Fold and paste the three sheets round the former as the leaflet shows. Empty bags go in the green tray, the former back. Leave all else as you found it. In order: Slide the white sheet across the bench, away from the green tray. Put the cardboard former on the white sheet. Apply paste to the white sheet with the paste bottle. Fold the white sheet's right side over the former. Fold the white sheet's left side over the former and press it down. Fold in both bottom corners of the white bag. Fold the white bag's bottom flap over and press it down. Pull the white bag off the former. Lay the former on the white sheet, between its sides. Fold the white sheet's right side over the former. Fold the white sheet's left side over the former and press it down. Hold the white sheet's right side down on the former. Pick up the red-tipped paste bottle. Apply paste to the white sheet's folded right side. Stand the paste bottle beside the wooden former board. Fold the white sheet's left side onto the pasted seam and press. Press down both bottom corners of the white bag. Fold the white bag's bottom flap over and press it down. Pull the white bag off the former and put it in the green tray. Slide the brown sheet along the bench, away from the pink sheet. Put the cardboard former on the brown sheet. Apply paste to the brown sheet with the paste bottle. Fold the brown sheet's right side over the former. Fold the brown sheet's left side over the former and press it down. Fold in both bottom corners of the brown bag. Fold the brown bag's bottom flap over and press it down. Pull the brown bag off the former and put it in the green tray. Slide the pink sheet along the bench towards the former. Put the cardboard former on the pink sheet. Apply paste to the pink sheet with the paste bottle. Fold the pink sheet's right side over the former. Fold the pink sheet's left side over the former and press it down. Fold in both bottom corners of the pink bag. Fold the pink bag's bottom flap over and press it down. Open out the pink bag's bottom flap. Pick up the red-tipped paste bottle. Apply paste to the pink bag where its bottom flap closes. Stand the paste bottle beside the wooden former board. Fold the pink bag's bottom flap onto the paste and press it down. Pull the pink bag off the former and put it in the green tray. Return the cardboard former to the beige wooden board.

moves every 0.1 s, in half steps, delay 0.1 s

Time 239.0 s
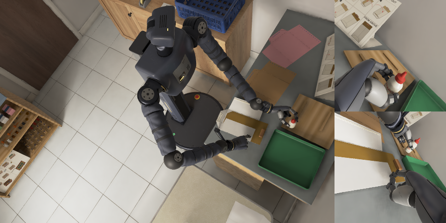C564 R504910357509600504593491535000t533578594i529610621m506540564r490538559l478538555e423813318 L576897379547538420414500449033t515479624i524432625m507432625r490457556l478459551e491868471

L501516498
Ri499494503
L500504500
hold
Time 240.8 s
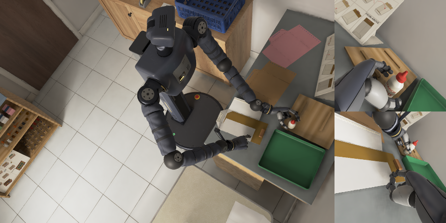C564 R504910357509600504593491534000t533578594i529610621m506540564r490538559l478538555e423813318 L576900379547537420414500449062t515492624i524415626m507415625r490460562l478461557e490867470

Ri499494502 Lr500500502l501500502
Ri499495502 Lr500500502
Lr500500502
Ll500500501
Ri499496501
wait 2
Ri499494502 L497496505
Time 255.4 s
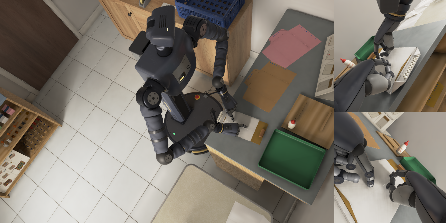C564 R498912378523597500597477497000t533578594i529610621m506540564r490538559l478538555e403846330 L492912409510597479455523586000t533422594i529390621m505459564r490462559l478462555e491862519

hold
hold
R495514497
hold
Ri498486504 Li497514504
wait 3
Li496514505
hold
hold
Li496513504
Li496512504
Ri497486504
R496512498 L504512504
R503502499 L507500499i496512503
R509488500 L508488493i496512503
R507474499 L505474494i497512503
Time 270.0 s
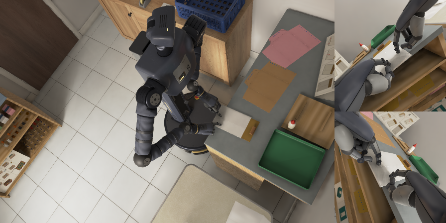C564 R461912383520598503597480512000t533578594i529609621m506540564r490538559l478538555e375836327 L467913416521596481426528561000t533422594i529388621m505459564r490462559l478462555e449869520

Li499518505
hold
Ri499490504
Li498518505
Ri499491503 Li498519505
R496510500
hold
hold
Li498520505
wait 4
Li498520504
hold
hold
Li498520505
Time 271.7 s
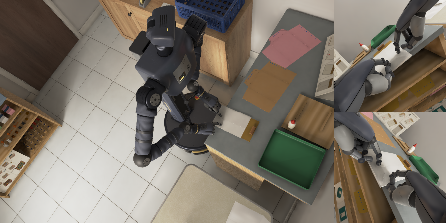C564 R461912383520598503597480512000t533578594i529610622m506540564r490538559l478538555e375836327 L467912415521596481426529561000t533422594i529390621m505459564r490462559l478462555e449869520

Ri500492503 Li498521505
hold
Li497520505
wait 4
Ri499492502
hold
hold
Li498521505
hold
Ri500492503
hold
Li498520505
hold
hold
Ri500491503
hold
hold
hold
L496512504
L501500498
R497508501 L504488493
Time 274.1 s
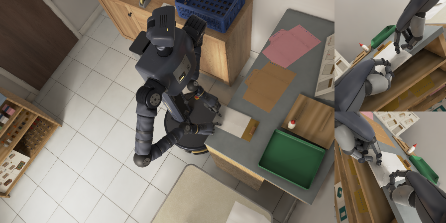C564 R461912383520598503597480512000t533578594i529610621m506540564r490538559l478538555e375836327 L468912415521596481426528561000t533422594i529391622m505459564r490462559l478462555e449869520

R505500503 L503474495i499517504
R513488504 L500464500502500501500i499514503
R512474504e520490488 L494464504492504494500i500499500
R508462502498502504500i500496501e514484485 L486470511483510485500i501487497
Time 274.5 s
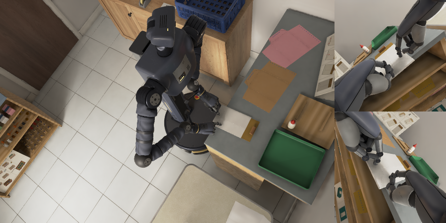C564 R463909383518598502598482512000t533578594i529603624m506540564r490538559l478538555e378836325 L468906414521596481427528562000t533422595i527411627m505459564r490462559l478462555e448869520

R524460496499514502500i500506498 L479470516478514478500i501485496
R544464493500526500500i500508497 L476468517473516473500i501488497e524476546
R561464490500536500500 L476468517471516472500i501491497e532478543
R571460488500542500500i500504499 L477468515471516474500
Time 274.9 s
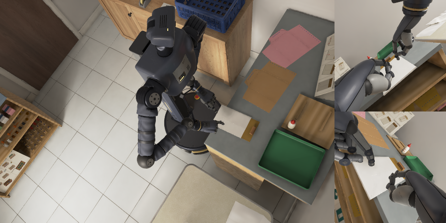C564 R468902382518598500598482502000t533578594i529606623m506540564r490538559l478538555e381837325 L464899417533588465438548562000t533422594i528396623m505459564r490462559l478462555e451865528

R578460488499540502500 L479472514473516478500
R580466488501536503500 L483478512479514480500
R584476493502528505500e589528522 L490488506488508487500
R589486496502518505500e592518522 L497496501496502496500
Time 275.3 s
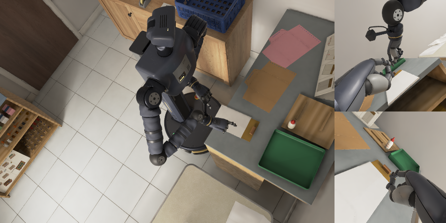C564 R487893379515599496594484470000t533578594i529610622m506540564r490538559l478538555e402847331 L460892419542572444457570557000t533422594i529390621m505459564r490462559l478462555e458861535

R592492495502514505500e589510524
R592494495503512508500
R594494496503512508500
R591494497502512505500
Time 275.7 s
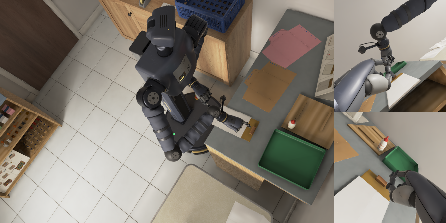C564 R507891378509600497591491460000t533578594i529610622m506540564r490538559l478538555e421849337 L460891419543571444457571556000t533422594i529390621m505459564r490462559l478462555e458861535

R581494496502510505500
R567494496502508505500
R538496499
hold
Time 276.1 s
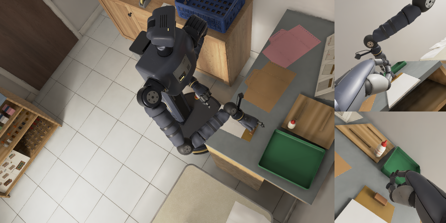C564 R524890378504600498588496453000t533578594i529610622m506540564r490538559l478538555e434848344 L460891419543571444457571556000t533422594i529390621m505459564r490462559l478462555e458861535

R498500499
hold
hold
hold
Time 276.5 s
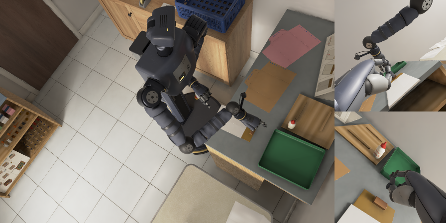C564 R524890378504600498588495453000t533578594i529610622m506540564r490538559l478538555e433848343 L460891419543571444457571556000t533422594i529390621m505459564r490462559l478462555e458861534

Rt500498502m500500501
Rt499485515i499499501m500498512
Rt494456530i497497502m499509540r500500502l500500501
Rt487430528i496496502m500541556r500501503l501500502
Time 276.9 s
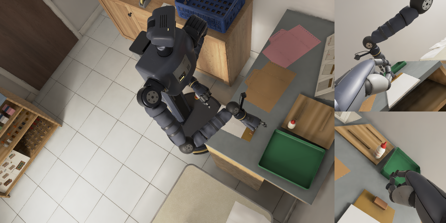C564 R524890378504600498588495453000t533575598i529610622m506539567r490538559l478538555e433848343 L460891419543571444457571556000t533422594i529390621m505459564r490462559l478462555e458861535

Rt486432515i496496502m500565546r500502506
Rt487449500m501556521l501501504
Rm502530503l500501503
Rm501510499
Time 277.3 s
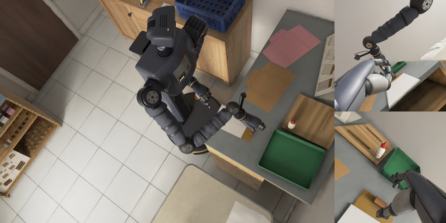C564 R524890378504600498588495453094t517495625i524606624m506600626r490539564l479538558e433848343 L460891419543571444457571556000t533422594i529390621m505459564r490462559l478462555e458861535

Rr500501501
Rm500502500 Lt500502502
Lt499515515i498501501m500502512
Lt493547531i497502502m500491540r500500502l500500501
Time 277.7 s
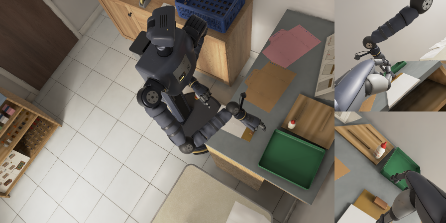C564 R524890378504600498588495453096t515488623i524606624m506606625r490540566l478539559e433848343 L460891419543571444457571556000t533425598i528390621m505460567r490462559l478462555e458861535

Lt486573528i496504503m500459557r500499504l501500502
Lt486571514i497503502m502435546r500498506
Lt488548499m501444521l501499504
Lt494523495m500470502r500499503l500499503
